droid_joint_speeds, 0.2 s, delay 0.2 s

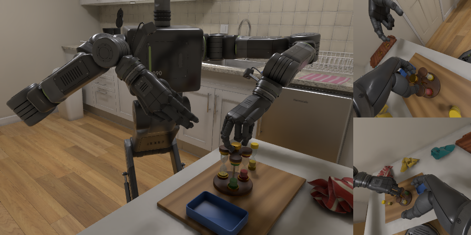R joints 60 44 -42 118 -105 73 -95, 450 -59 253, -19 77 -60, 96 1 -29, 84, tips 15 -3 125, 24 96 125, 6 97 125, -10 40 66, -21 39 59. L joints 98 42 -99 97 114 -52 -35, 469 88 147, -1 0 -100, -13 99 0, 33, tips 15 -23 124, 24 -70 126, 6 -71 125, -10 -40 66, -21 -39 60. Torso joints 278. Base. Camera 1035 -265 463, -89 28 -35, 30 95 0

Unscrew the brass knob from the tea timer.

[0.02, 0.00, 0.01, 0.01, 0.01, 0.02, 0.02, 0.12, 0.000, 0.000, 0.000, 0.000, 0.000, 0.000, 0.000, 0.000, 0.000, 0.000, 0.000, 0.000, 0.000, 0.000, 0.000, -0.05, -0.72, 0.10, -1.05, 0.32, -1.50, -2.03, 0.66, 0.000, 0.000, 0.000, 0.000, 0.000, 0.000, 0.000, 0.000, 0.000, 0.000, 0.000, 0.000, 0.000, 0.000, 0.000, -0.008, 0.000, 0.000, 0.00]
